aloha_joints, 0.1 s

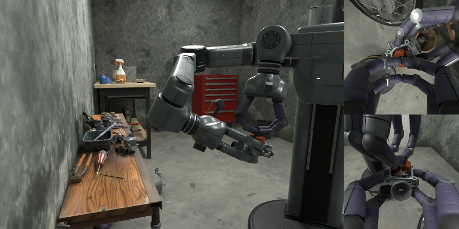R joints 85 58 -99 81 151 -97 -24, 527 -234 120, -55 71 -44, 77 64 8, 53, tips 23 -36 175, 22 36 175, -22 11 174, -22 -17 173. L joints 87 6 -89 104 82 -87 -163, 488 -219 156, 8 -9 -99, 16 -98 10, 1, tips 22 9 156, 22 -11 156, -22 -8 155, -22 8 155. Torso joints 488. Camera 1171 -130 337, -86 -47 -18, -48 88 0
[1.523, 0.104, -1.548, 1.810, 1.433, -1.520, -2.840, 0.01, 0.022, 0.009, 0.156, 0.022, -0.011, 0.156, -0.022, -0.008, 0.155, -0.022, 0.008, 0.155, 1.482, 1.017, -1.728, 1.412, 2.629, -1.691, -0.414, 0.35, 0.023, -0.036, 0.175, 0.022, 0.036, 0.175, -0.022, 0.011, 0.174, -0.022, -0.017, 0.173, 0.488]

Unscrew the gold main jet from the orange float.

[1.521, 0.101, -1.547, 1.808, 1.429, -1.522, -2.787, 0.00, 0.022, 0.006, 0.155, 0.022, -0.006, 0.153, -0.022, -0.005, 0.154, -0.022, 0.005, 0.154, 1.483, 1.018, -1.728, 1.413, 2.630, -1.692, -0.413, 0.25, 0.021, -0.012, 0.168, 0.027, 0.004, 0.163, -0.018, -0.002, 0.169, -0.020, -0.009, 0.171, 0.488]
